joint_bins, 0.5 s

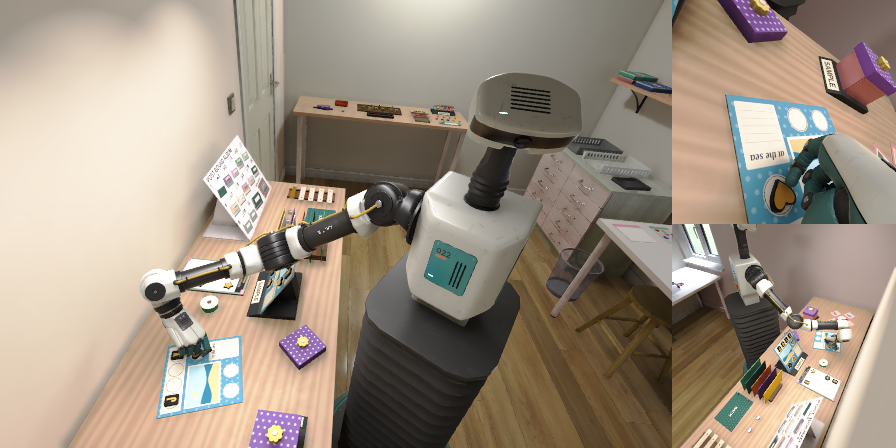R joints 26 45 55 73 -101 -120, 381 -513 11, 11 -3 -99, -11 99 -4, 21, tips 14 21 107, 18 70 108, 6 44 65, -10 42 57, -22 42 51. Torso joints 385. Base. Camera 642 85 888, -68 -45 -59, -60 80 9

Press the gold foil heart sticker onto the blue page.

137 123 111 114 132 117 53 129 129 128 127 127 128 128 127 133 128 127 133 128 127 132 128 128 128 128
